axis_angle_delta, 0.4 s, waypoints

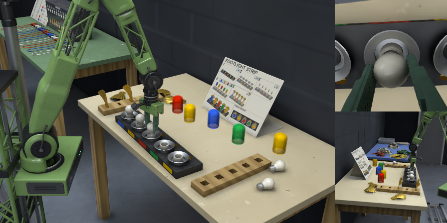R 513 151 80, 0 0 -100, -68 73 0, 43. Base. Camera 580 -1455 959, 0 90 -44, 100 0 0

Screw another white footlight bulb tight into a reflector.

position: 0.0 0.0 0.1; rotation: 0.00 0.00 -1.00 11.9; gripper: 4.2
base: 0.0 0.0 0.0
